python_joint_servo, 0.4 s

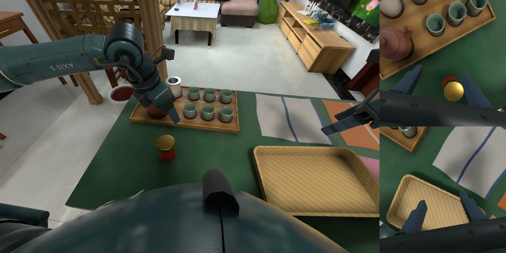R joints 73 80 -60 120 -84 83 -6, 409 -315 169, 24 24 -94, 70 -71 0, 65. L joints 88 48 -82 122 -97 81 33, 422 123 139, 22 -20 -95, -66 -75 0, 77. Torso joints 285. Base. Head 8 50. Camera 106 11 459, 64 9 -76, 14 -99 0
right.servo_j([1.271, 1.404, -1.053, 2.087, -1.468, 1.444, -0.099])
right.gripper.move(0.065)
left.servo_j([1.529, 0.835, -1.428, 2.122, -1.697, 1.420, 0.568])
left.gripper.move(0.077)
torso.move(0.285)
base.move(0.000, 0.000, 0.000)
head.move(0.140, 0.871)

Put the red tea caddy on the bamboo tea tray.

right.servo_j([1.274, 1.403, -1.051, 2.086, -1.467, 1.449, -0.098])
left.servo_j([1.507, 0.888, -1.471, 2.332, -1.752, 1.390, 0.661])
torso.move(0.284)
head.move(0.139, 0.868)
